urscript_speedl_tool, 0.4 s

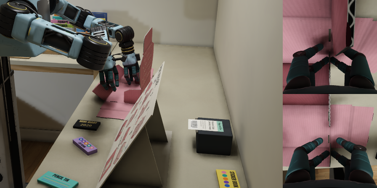R -110 582 1467, 21 98 -3, -17 0 -99, 32, tips 18 -24 131, 19 24 131, -19 9 128, -19 -8 127. L -18 631 1684, 21 98 -4, 18 0 98, 31, tips 19 24 131, 19 -24 131, -19 -7 126, -19 7 126. Base. Camera 655, 1 39 92, 100 -3 0

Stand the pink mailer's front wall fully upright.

speedl(in_tool([0.019, 0.001, 0.021, 0.01, -0.06, 0.00]), a=5) # right
rq_move(181) # right
set_thumb([0.000, 0.000, 0.000]) # right
set_index([0.000, 0.000, 0.000]) # right
set_middle([0.000, -0.019, -0.012]) # right
set_ring([0.000, 0.018, -0.011]) # right
speedl(in_tool([0.000, 0.000, 0.000, 0.00, 0.00, 0.00]), a=5) # left
rq_move(183) # left
set_thumb([0.000, 0.000, 0.000]) # left
set_index([0.000, 0.000, 0.000]) # left
set_middle([0.000, 0.000, 0.000]) # left
set_ring([0.000, 0.000, 0.000]) # left
set_base([0.000, 0.000, 0.000])
